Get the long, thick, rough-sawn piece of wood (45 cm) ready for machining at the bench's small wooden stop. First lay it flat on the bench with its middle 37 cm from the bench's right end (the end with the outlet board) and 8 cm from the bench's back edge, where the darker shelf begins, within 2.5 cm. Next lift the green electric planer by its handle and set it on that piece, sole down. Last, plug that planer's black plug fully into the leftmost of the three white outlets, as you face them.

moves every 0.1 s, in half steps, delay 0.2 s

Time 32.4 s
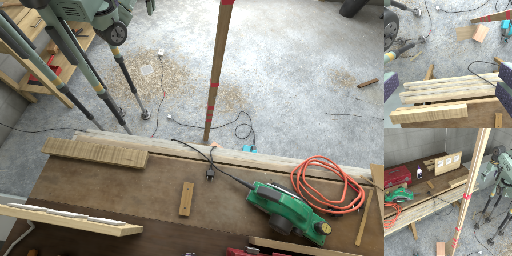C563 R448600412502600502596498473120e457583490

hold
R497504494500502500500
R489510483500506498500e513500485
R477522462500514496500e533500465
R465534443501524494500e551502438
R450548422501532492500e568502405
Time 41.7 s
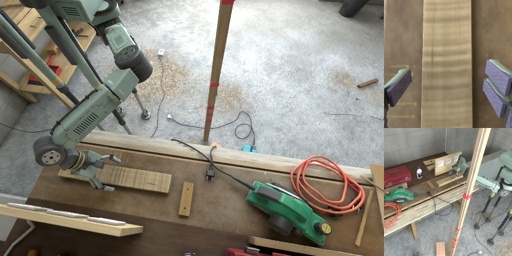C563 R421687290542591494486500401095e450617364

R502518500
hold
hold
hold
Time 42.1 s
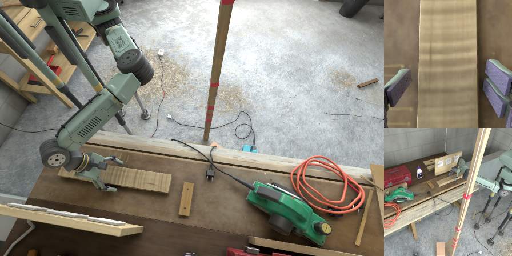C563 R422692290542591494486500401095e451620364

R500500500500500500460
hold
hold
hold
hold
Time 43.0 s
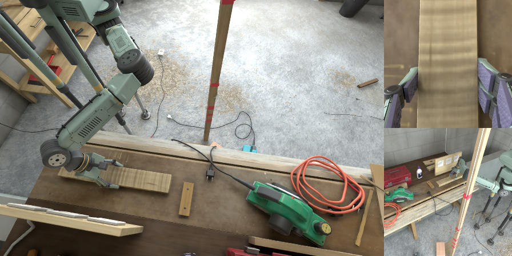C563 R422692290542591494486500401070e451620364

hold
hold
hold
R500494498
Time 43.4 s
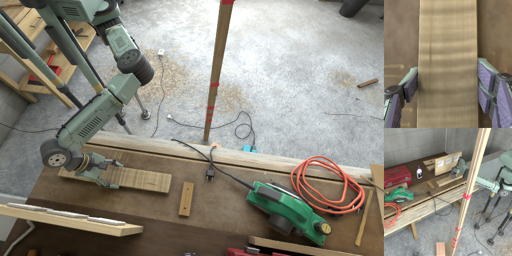C563 R422692290542591494486500401070e451620364

R502490496
R507482491
R513478483
R523480470
R529482462e488496495
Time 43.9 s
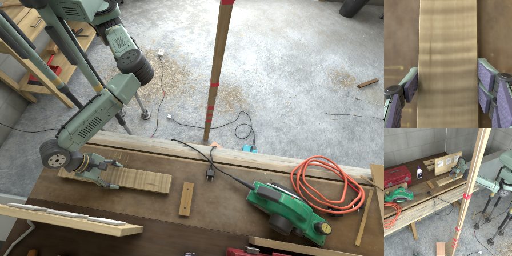C563 R422690289542591494486500401070e451620364

R531488460e488500495
R529494464498502500500e491506493
R520502476e494508496
R511502485e494504496
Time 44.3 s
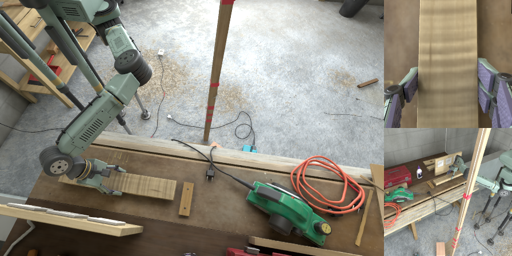C563 R428687283542591495486501401070e449620363

R502498494e496500498
Re500500500
hold
hold
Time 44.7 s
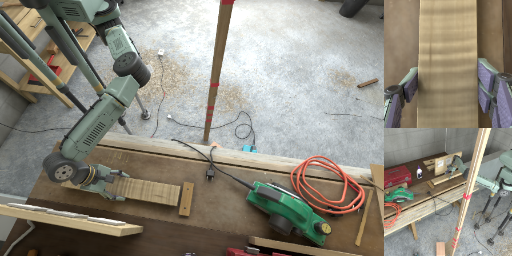C563 R431688279542591494485500401070e448621362

R498504500
R498512500
R500516500
R500516502500500500520
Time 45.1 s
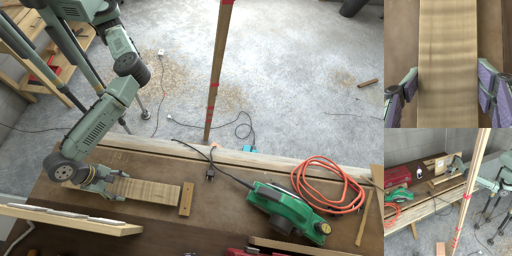C563 R431688279542591494485500401070e448622362

R500510502
hold
R500502500
hold
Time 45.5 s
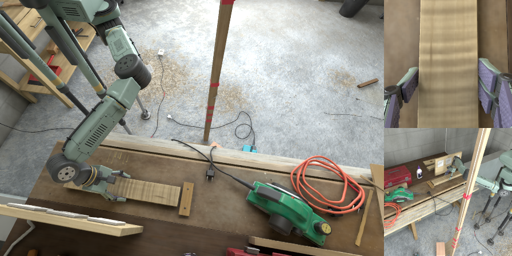C563 R431691279542591494485500401076e448624361

hold
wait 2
R502490500
R504478500e498482502
R512460499498502498500
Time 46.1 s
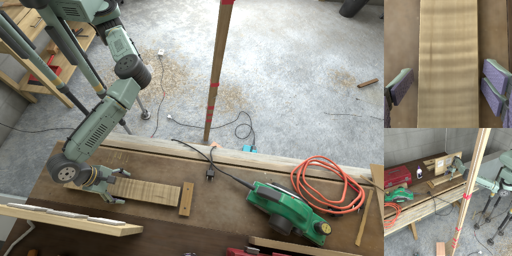C563 R431692279542591494485500401090e448624361

R524444498498502496476
R547432496497504492500
R569430496493506487500
R593434498490510481500e537454537
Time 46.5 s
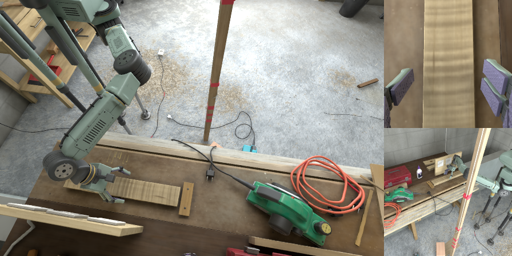C563 R433684279543590493484499401089e449619363

R606446499488512479500e542456544
R618456502488514475500e556480549
R624466506488514475500e564496552
R628478511488512475500e568508556
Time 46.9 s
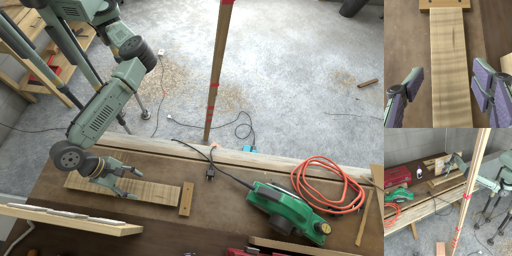C563 R450671278552584484478495403066e455611370

R627484513486512473500e565512558
R629488517488512473500
R629486517488512473500
R625486517488510473500e541494558
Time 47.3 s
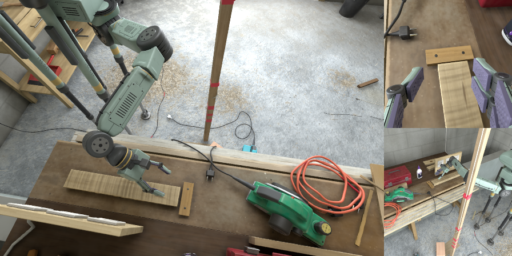C563 R476666280564571472468492406066e469612381

R629486517488510471500e535492555
R629486517488510471500
R625488517490510471500
R625490515490508471500
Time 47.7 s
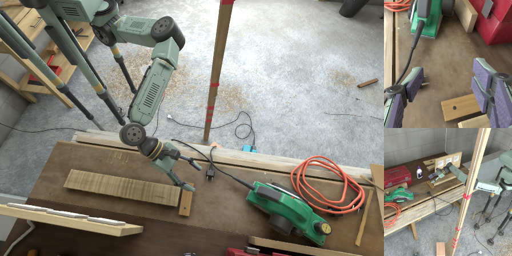C563 R502663283574555462459492409066e478611393

R626492511490508471500e523518534
R620498500490508471500e517526515
R616504486490506471500e510542497
R599514472490506475500e504556476
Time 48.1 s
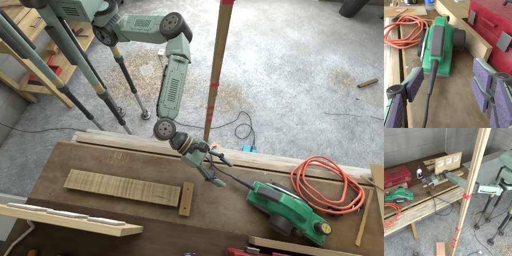C563 R528661286581537454452495412066e484614401

R579520467492504477500e497560470
R555516470493504483500e493546469
R532512479497502490500
R515504487
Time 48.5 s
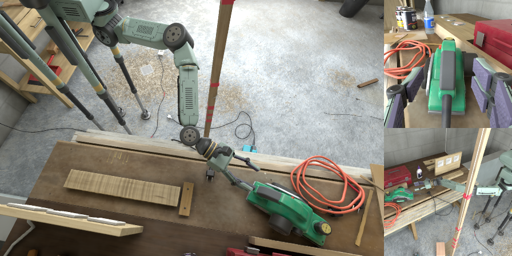C563 R549663282584519449448499414066e485624399

R502502494498500498500
hold
hold
R504504496500500500492
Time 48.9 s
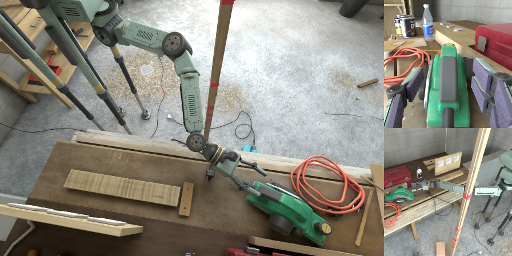C563 R554664279584514448447500415066e484628395

R511508493
R521516488
R530522482
R536528475500502502500
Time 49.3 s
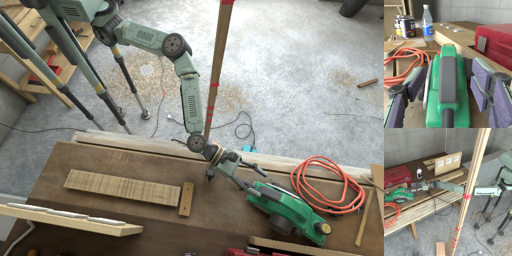C563 R554665278584514448447500415061e483629394

R540528473
R540524473
R536518475
R530512480
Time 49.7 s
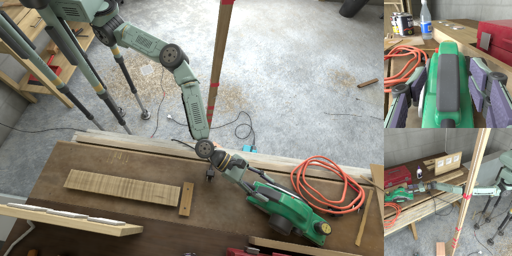C563 R562670274584514447447500415058e480636388

R521506486
R515502491
R508500495
R504500498
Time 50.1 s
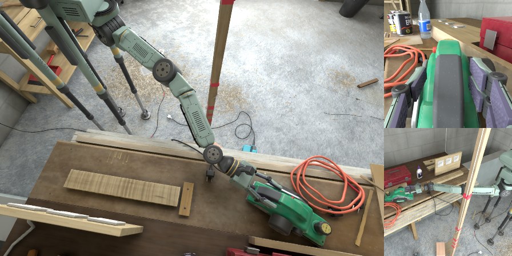C563 R568673270584514447447500415058e473645379

hold
hold
R500500500500500500460
R500500500500500500460
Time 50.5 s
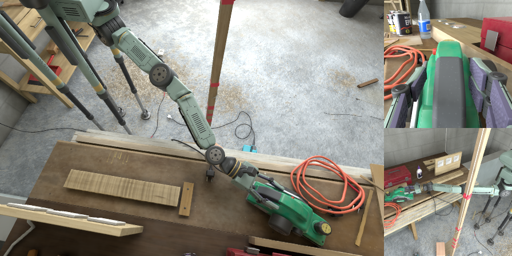C563 R569673269584515447447500415058e470647376

R500500500500500500460
R500500500500500500464
hold
hold
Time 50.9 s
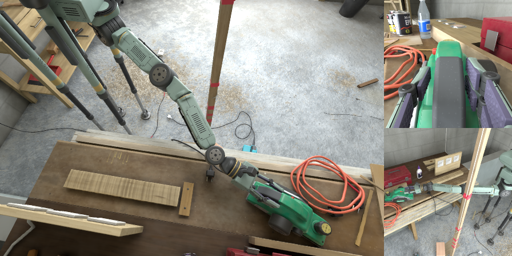C563 R569673269584514447447500415043e470647376

hold
hold
hold
hold
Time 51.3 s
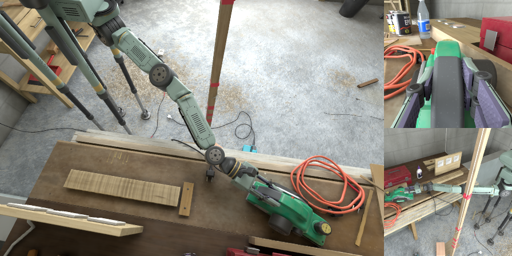C563 R569673269583515447446500416033e470647376

hold
hold
R502492502500498502500
R500484502503498506500
R498468506507498513500
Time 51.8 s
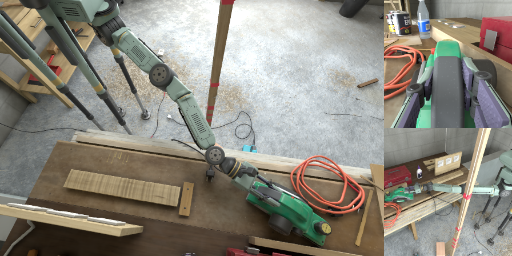C563 R569673269583515447446500416033e470647376

R493448507509498517500
R491422509508498519500
R485404511509498517500
R475402514505498512500
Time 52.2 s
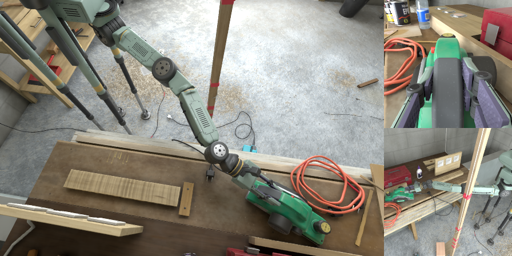C563 R568670270581529449446501416033e473641379

R462398519501498506500e525418542
R451402528498494502500e526412554
R441410537496492496500
R428422540497488494500
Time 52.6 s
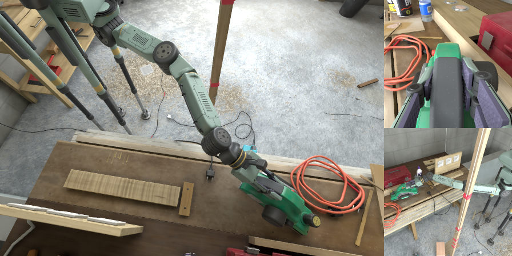C563 R563655273578541453448500415033e476628384

R425426532493486487500
R414438519493486489500
R401450508493486491500e494476501
R396460493493486491500e486492479
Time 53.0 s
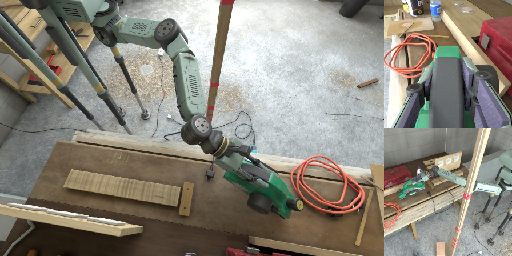C563 R548644281581543461456501410033e479613393

R391466485493484489500e473492466
R387470478493484489500e462490457
R385470480493484489500e454488450
R385470480493484489500e450492448
